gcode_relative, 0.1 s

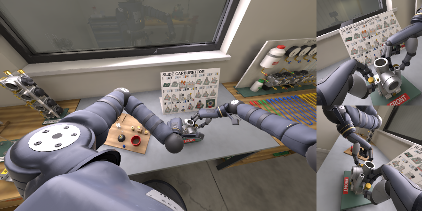R 520 28 86, -31 17 -93, -19 95 24, 18, tips 15 30 124, 24 61 125, 6 65 126, -9 42 58, -22 41 53. L 451 102 86, 39 -14 -91, -77 -59 -24, 16, tips 17 -31 123, 24 -64 125, 5 -60 124, -9 -42 56, -22 -42 51. Base. Head 32 48. Camera 116 42 633, 56 36 -74, 54 -84 0

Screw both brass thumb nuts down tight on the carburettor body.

T1 G91 G1 X0.3 Y0.1 Z0.1 A-0.1 B0.2 C2.5 S0.0
T1 M100 (thumb) 2.0 15.5 -6.1
T1 M100 (index) -1.5 -7.4 -2.5
T1 M100 (middle) -0.5 -7.2 -3.1
T1 M100 (little) 0.1 -0.1 1.2
T2 G91 G1 X-0.2 Y-0.1 Z0.4 A0.0 B0.0 C2.5 S6.5
T2 M100 (thumb) -0.4 -9.0 -3.0
T2 M100 (index) -0.6 5.5 -2.0
T2 M100 (middle) -0.4 4.9 -1.9
T2 M100 (ring) -0.5 1.0 2.7
T2 M100 (little) 0.5 0.6 2.7
